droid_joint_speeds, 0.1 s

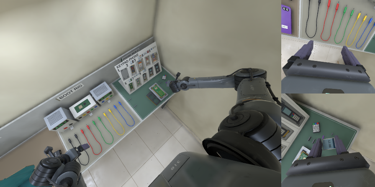R joints 11 71 -58 97 -14 -54 -51, 394 -550 80, 39 -50 -77, -78 -62 0, 43. L joints -8 11 -6 128 38 -115 160, 370 269 227, 12 -10 -99, 9 -99 11, 94. Torso joints 601. Base. Head -40 66. Camera 206 -38 891, 31 -26 -91, -64 -77 0

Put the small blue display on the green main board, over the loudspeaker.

[0.00, 0.16, -0.27, 0.07, 0.59, 0.44, -0.75, 0.57, 0.00, 0.00, 0.00, 0.00, 0.00, 0.00, 0.00, 0.00, 0.000, 0.000, 0.000, 0.00, 0.00, 0.00]
